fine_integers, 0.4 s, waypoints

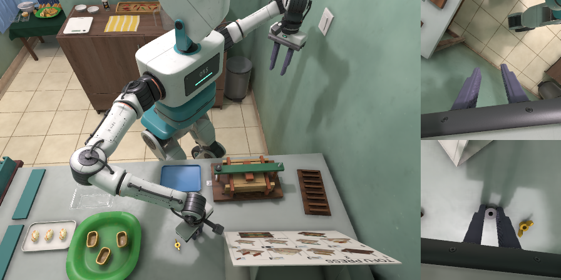R 453 -401 813, 0 -1 -100, -1 -100 1, 22. L 340 240 1111, 0 0 -100, -100 2 0, 41. Base. Camera 635 -567 1712, -37 47 -80, 77 64 2
45332,-40132,81261,31354,-169,32,2222,34017,23954,111123,-21992,22421,-1,4104,0,0,0

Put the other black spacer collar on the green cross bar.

45954,-38144,86521,31355,-173,31,0,34016,23953,111122,-21985,22414,13,4105,-1,0,3
